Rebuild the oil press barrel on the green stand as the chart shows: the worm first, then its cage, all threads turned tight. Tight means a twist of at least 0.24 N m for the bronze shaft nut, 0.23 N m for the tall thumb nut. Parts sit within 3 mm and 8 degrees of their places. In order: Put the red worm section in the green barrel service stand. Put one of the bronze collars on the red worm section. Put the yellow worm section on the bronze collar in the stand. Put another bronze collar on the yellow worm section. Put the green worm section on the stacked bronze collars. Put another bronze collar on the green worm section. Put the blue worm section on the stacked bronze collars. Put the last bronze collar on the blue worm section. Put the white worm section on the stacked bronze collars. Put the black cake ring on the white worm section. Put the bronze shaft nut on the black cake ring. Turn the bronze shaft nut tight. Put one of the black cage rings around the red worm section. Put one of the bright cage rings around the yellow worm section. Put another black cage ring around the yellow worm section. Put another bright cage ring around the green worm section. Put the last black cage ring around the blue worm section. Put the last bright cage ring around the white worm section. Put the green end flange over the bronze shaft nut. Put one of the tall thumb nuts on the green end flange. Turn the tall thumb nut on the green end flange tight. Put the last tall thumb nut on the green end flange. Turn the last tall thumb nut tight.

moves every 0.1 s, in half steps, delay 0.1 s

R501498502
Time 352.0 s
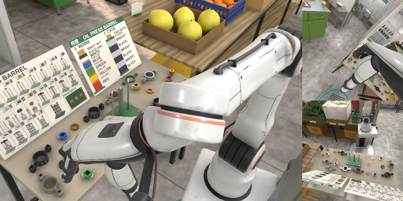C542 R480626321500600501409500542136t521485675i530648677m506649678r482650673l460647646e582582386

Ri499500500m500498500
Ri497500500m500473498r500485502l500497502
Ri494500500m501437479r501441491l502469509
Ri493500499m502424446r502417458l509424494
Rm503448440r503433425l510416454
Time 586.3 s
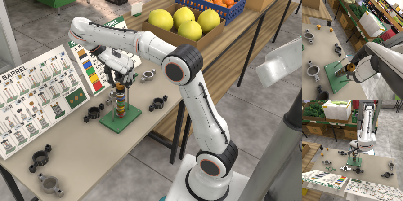C542 R477689481500600499599500513024t521535677i522598678m509563597r486560585l469556578e532614414

R501496497501426502500m500500503r500498506l501500502
R501496497501426502500m500500503r500500503l500500502
R502496499501426502500m500500503r500500503l500500502
R502498499503424501500m500500503l500500502
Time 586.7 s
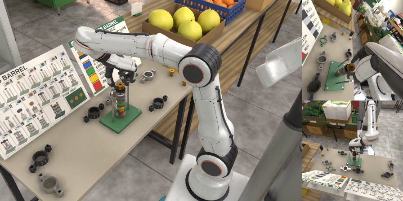C542 R477690481501600499577500564024t521535677i521598678m509563602r486557592l469556581e544608404

R502496499503424501500l500500503
R502498499501424502500m500499502
R502498499500424504500m500499502l501500502
R504498498500426504500
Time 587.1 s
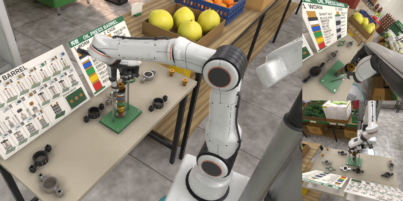C542 R477690482502600499531500595024t521535677i521598678m509562604r486557594l469556584e560605396

R503496497502426504500
R502498499502428504500
R502498499502430504500
R502498499502438504500
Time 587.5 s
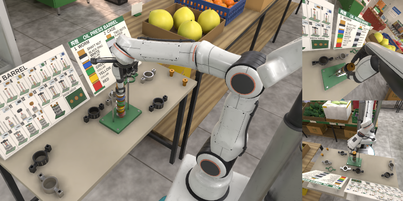C542 R477690481502600499476501597023t521535677i521598678m509561605r486557594l470556584e571604389

R502496499500444504500
R503498501499450503500
R501498502501454502500
R500498500499454503500
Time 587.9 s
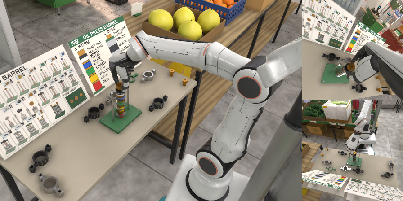C542 R477690481502600500439501579023t521535677i521598678m509561605r486557594l470556584e572605386

R500498500499454503500
R503498501499454503500
R503498501499454503500
R500498500499452503500
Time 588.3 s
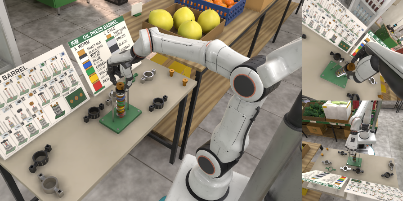C542 R477689481501600501416501554023t521535677i521598678m509561605r486557594l470556584e570604388

R500498500499446503500
R500500500496442502500
R500500500496438502500
R500500500498432501500
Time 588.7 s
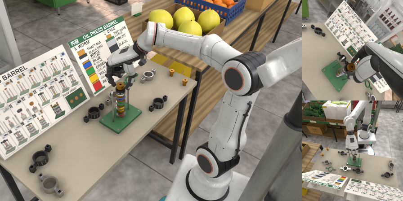C542 R477689481501600501401501516023t521535677i521598678m509561605r486557594l470556584e564604396

R500498500498426501500
R501498502497426499500
R500500500496426500500
R502500499495426498500
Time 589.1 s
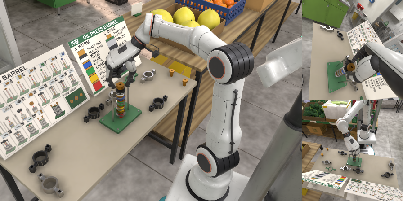C542 R477689481500600502405501469023t521535677i521598678m509561605r486557594l470556584e558606407

R502500499497426497500
R500500500497428497500
R499500498497436497500
R500500500497452497500
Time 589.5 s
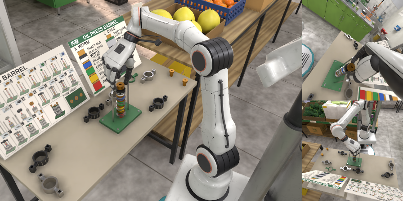C542 R477689481499600502436501423023t521535677i521598678m509561605r486557594l470556584e548611421

R499498498497474497500
hold
hold
hold
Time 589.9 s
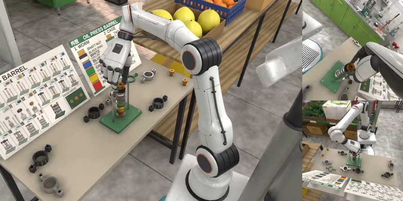C542 R477689481500600500455500411023t521535677i521598678m509561605r486557594l470556584e544615427

R502500499500502500500t500505500i500495500
Rt500506500i500494500
R504498498500502500500t500506500i500494500
R504498498500504500500t500501500i500494500
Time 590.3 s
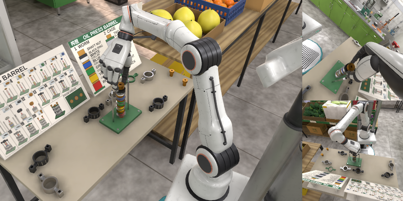C542 R477690481500600500454500411017t521539677i522593678m509561605r486557594l470556584e544615427

Rt500501499i500498499
R501498497500506500500t501511497i501489497m500500498r500500498l500500499
R502498499500518500500t502521494i503480494m500499495r500500496l500500496
R502498499500534500500r500500496l501500496
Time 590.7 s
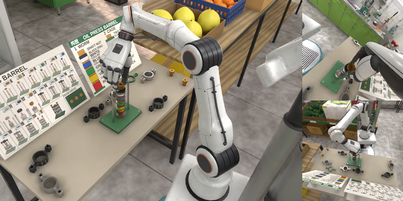C542 R477690481500600500450500414015t521540676i522591678m509562604r486557593l470556584e545614426

R502498499503554501500t503521494i503480494m500500495r500500496l501501496
R502498499503568501500t503524494i503478493m500500495r500500496l501501496
R502498499503574501500t504526492i504475491r499500496
R502498499501576502500t504527492i504474491m500500496r499501496l500501497
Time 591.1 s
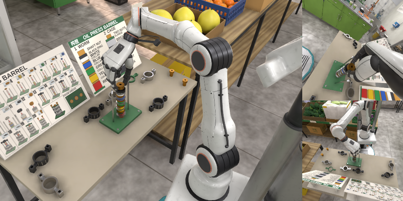C542 R477690481501600500423501436014t521541676i522591678m509561598r486557588l470557579e550610419

R502498499503576503500m500500496r500501496l500501497
R504498498503576503500m500500496r500501496l500501497
R502498499505574502500m500501496r500501496l500501497
R502500499505572502500
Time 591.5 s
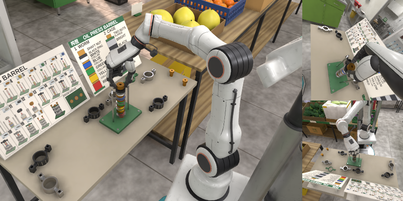C542 R477690481501600498400501494013t520542676i522590678m510561592r486558582l470558574e562605400

R502498499504568500500m500502498r499502498l500501499
R502498499503562501500
R504500498503556501500
R504500498504552500500m499501499r500502499
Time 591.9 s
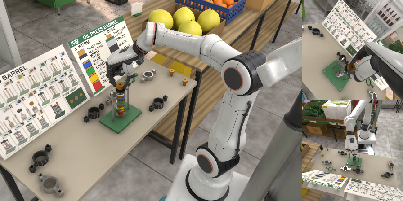C542 R477690481500600499409501541014t520541676i522590678m510563590r486560580l469559573e568604390

R502500499504550498500
R503498501502546499500
R504500500502546499500
R504500500502546499500
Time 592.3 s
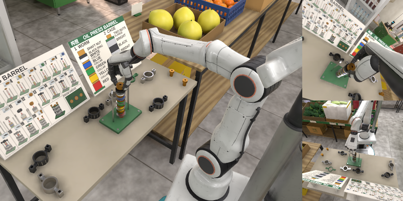C542 R477690481499600499429500571015t519542676i522591678m509564589r486561580l469559572e572605386

R504500500501548497500
R504500500501552497500t507527492
R504500500501558497500
R504498500501564497500
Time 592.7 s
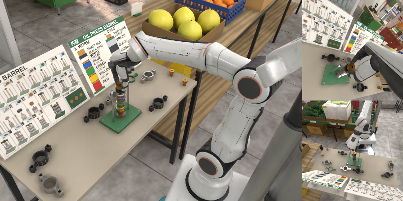C542 R477690481499600499460500591015t519542676i522591678m509564589r486561580l469559572e572604387

R504498500501570497500
R504498500500574496500t507524493i503477492
R503498501500576496500t507527491i503474491
R504498500501574497500i503474491
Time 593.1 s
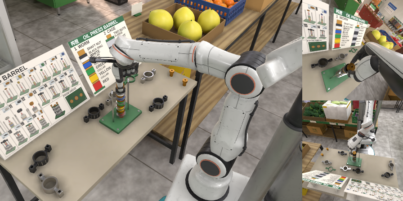C542 R477690481499600500511500599015t520541676i522590678m509564589r486561580l469559572e563604394

R504498500499570498500
R504498498498562496500
R504498498498544496500
Rt510528492
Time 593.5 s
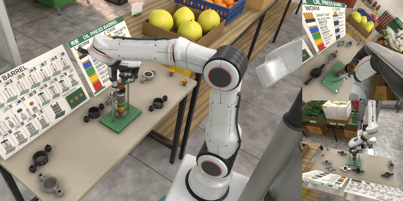C542 R477690482500600501555499584015t518541676i522590678m509564589r486561580l469559572e551606400

R505498497497506499500
hold
hold
R505498497499516498500
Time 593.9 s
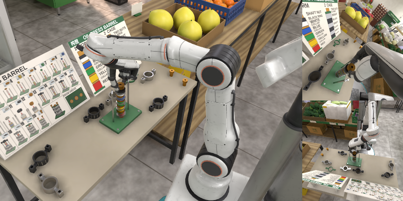C542 R477690482500600500559500581015t517540676i522590678m509564589r486561580l469559572e550606401

R505498497499532498500t512529491i503475491
R500498500500544500500
R497498503498548501500i504477492
R497498503498548501500
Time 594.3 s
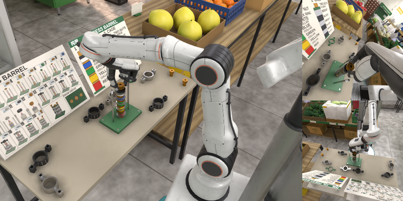C542 R478690481500600501577499564015t518541676i522589677m509564588r486561580l469559572e543609405

R499498503497544499500
R500498504497526499500t515529491
R501500502498510501500
hold
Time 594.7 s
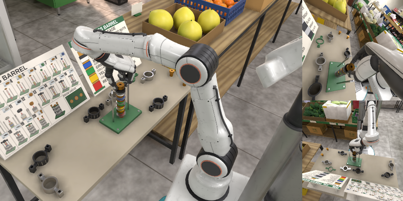C542 R477689481501600500590500543014t518541676i523589677m509564588r486561580l469559572e537611409

hold
R501498502500514500500
R501498502500530500500
R501498502500542500500t514528491
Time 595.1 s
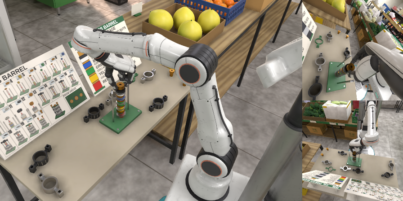C542 R477689481500600501593500537014t518541676i523589677m509564588r486561580l469559572e535612411

R502498499498550501500
R502500499498550501500
R502500499498544501500t518529491
R501500497497530499500
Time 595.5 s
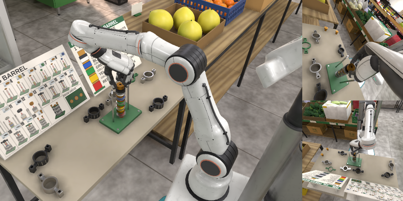C542 R477689482500600501600500505014t513541676i524589678m509564589r486561580l469559572e529617417

Rt522529491i502476492
R503498507500504500500
hold
Rt513520494i502482495
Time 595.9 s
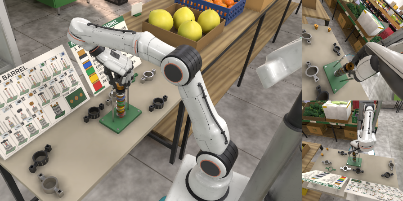C542 R477690480501600500600499496013t519543676i522590677m509564589r486561580l469559572e528617418

Rt504507499i500494499
Rt499500500i500501500
Rt501499500i501501500
R503500507t502499500i501502500
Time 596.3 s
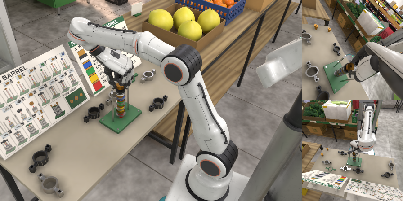C542 R477689481501600500600499496015t515541676i522591678m509564589r486561580l469559572e528618418

Rt503499500i500502500
Rt503495500i500505500m500499502r500499502l500499502
Rt504491500i499509500m500500503r500500505l500500504
Rt504491500m500497511r500499506l500499505
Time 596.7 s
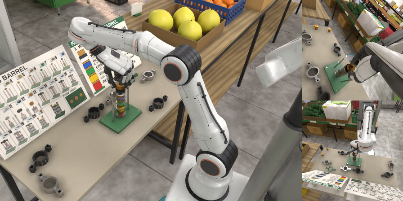C542 R477690482501600500600499495025t519534676i522598678m509564590r486560582l469559575e528618419

Rt502496500m500498512r500495506l501497507
Rm500499510r500496506l501497506
Rt500501500m500500503r500499506l501498504
Rm500501503r500501505l501500503
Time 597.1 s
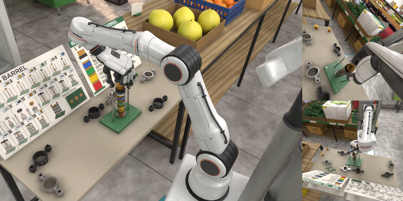C542 R477690481501600500600499495030t521530676i521603678m509561603r486557590l469556582e528618418

Rr500500503l501500502
Rr500500502
Rm500500501
Rm500500501
R502492499500494500500
R502486499500490500500
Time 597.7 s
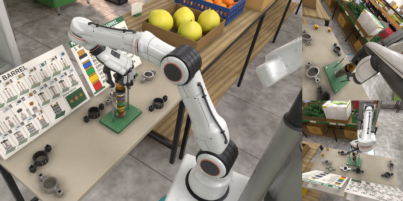C542 R477690481501600500600499496030t521531676i521603678m509562605r486557594l470555584e528618418

R504480498500486500500
R504478498500482500500
R502472499500476500500
R502468499500472500500
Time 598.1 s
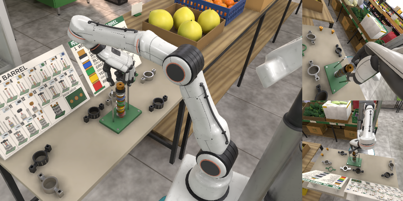C542 R477685481501600499600499508030t521531676i521603678m509562605r486557594l470555584e530616415

R502464499501470502500
R502466499501472502500
R502476499502482499500
R502490499502494499500
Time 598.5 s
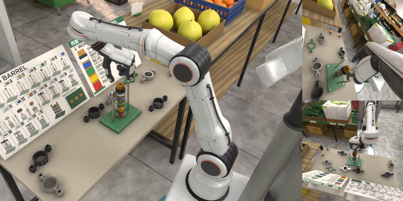C542 R477678481500600499596500529030t521531676i521603678m509562605r486557594l470555584e534613412

R502500499
hold
hold
hold
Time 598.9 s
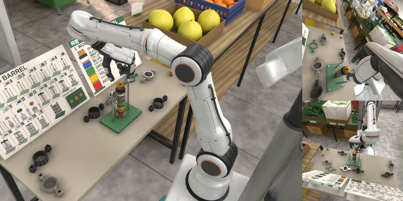C542 R477678481501600500595499530030t521531676i521603678m509562605r486557594l470555584e535613411

hold
R503500501
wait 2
R502498499
hold
R510498502501492502500t500494500i500506500
R524496509505476502500t500490500i500510500
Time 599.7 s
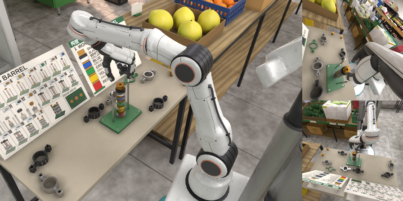C542 R477678482501600500595499530031t521530676i521603678m509562605r486557594l470555584e535612411

R535494514508466503500
R538494515509464505500
R536494516510464507500
R538494515510462507500
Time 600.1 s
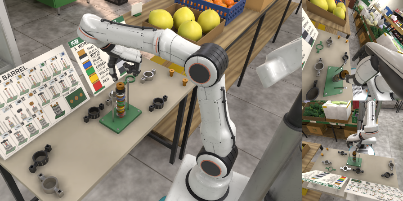C542 R484678485498600505585500553045t521521676i521612678m509562605r486557594l470555584e549607403

R538496515508462507500
R538500515508464507500
R536504516508464507500
R535508514508464507500
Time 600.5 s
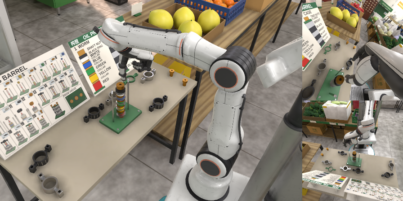C542 R491678489491599508567500574045t521521676i521612678m509562605r486557594l470555584e564604394

R534514515508464507500
R531520514506464508500
R531524514506462508500
R528526513507464510500
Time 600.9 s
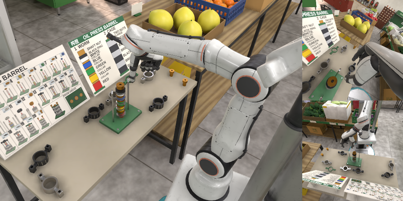C542 R497682492483598508544501590045t521521676i521612678m509562605r486557594l470555584e575605384

R527528512505464511500
R525528511502464510500
R526526512502464510500
R524526513502466510500
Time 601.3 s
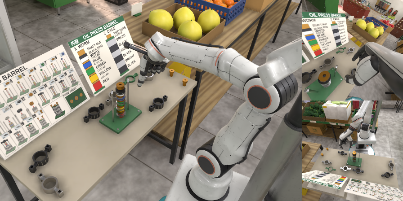C542 R502689494474597503517501599045t521521676i521612678m509562605r486557594l470555584e578606376

R521522512502470510500
R520520510502472508500
R518518511502474508500
R517520512502476508500
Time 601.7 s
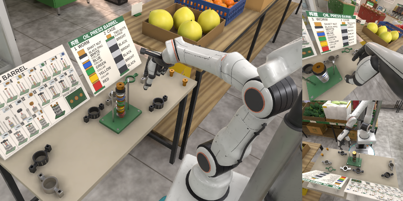C542 R506694496468595497494501600045t521521676i521612678m509562605r486557594l470555584e574606375

R516520510501478506500
R516518510499476507500
R516518510499474507500
R518522511499472507500
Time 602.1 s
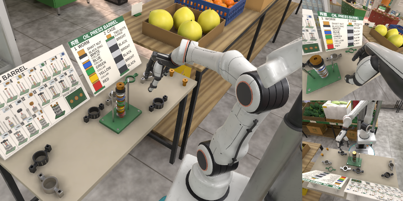C542 R510698498465593491476501597045t521521676i521612678m509562605r486557594l470555584e570605380

R519526513497470508500
R521526517496466511500
R521526517496464511500
R521530517495464509500
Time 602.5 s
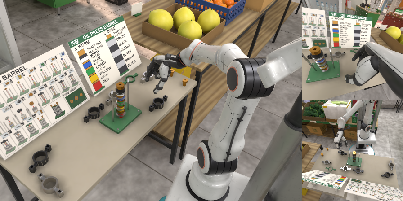C542 R514703500463591480454500589045t521521676i521612678m509562605r486557594l470555584e567604394

R520532515495464509500
R520532515493464508500
R520530515493464508500
R517532514492464506500
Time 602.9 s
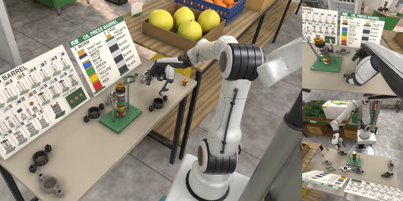C542 R518710503465588467431500573045t521521676i521612678m509562605r486557594l470555584e567607415

R517532514492464506500
R515534513491462504500
R514534511491462504500
R511534510491464504500
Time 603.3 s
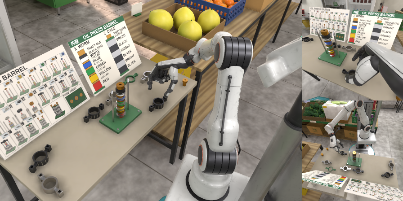C542 R522717505473584453414500550045t521521676i521612678m509562605r486557594l470555584e568615435

R510536511491466504500
R507536506494478501500
R504536500
R502524499
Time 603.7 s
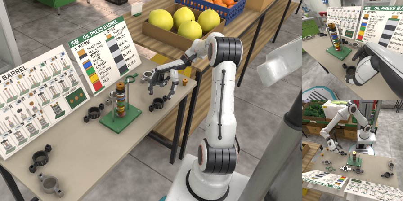C542 R525725507482581444405500532045t521521676i521612678m509562605r486557594l470555584e567623447

R502512499
hold
hold
hold
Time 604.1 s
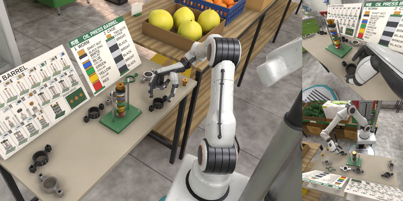C542 R525727507482581444405501532045t521521676i521612678m509562605r486557594l470555584e567624448

hold
R498498496
R497498497
hold
R499498498
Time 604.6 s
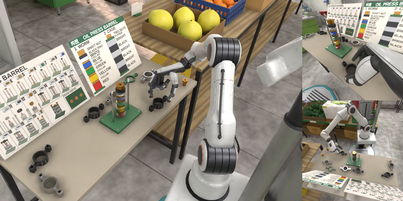C542 R525727507482581445405501532045t521521676i521613678m509562605r486557594l470555584e567624447

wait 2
R495512498
R491524500
R491530500501498502500
R496528500501498502500
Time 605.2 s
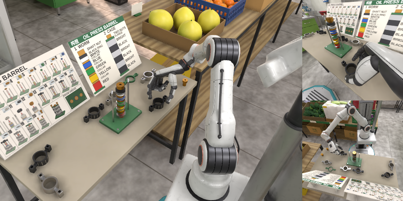C542 R523732507482581444405500532045t521521676i521613678m509562605r486557594l470555584e567626450

R499524498
R499518498
hold
hold
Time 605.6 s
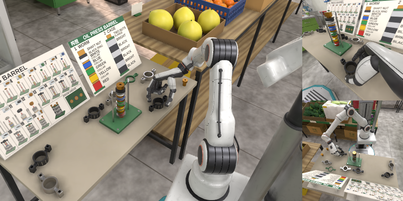C542 R523736507481581444405500531045t521521676i521612678m509562605r486557594l470555584e567627452

R501498497
hold
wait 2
Rt500507500i500495500
hold
